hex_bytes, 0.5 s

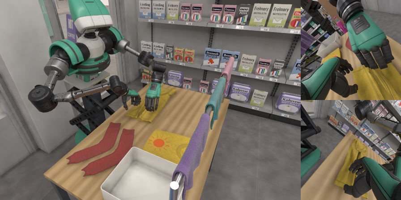R -129 594 855, 1 100 0, 53 0 85, 44, tips 15 17 124, 21 76 125, 4 76 126, -13 76 122, -28 79 109. L -9 585 834, -1 100 1, 33 -1 94, 43, tips 15 -18 124, 21 -76 125, 4 -76 126, -12 -77 121, -28 -79 109. Base. Camera 666, -1 55 84, 100 2 0

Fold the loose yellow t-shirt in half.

7FE7B98837FE8057828A580080080080080080080080080080080080080080080084E6388B67FD7FE8A18DD800800800800800800800800800800800800800800800800800800
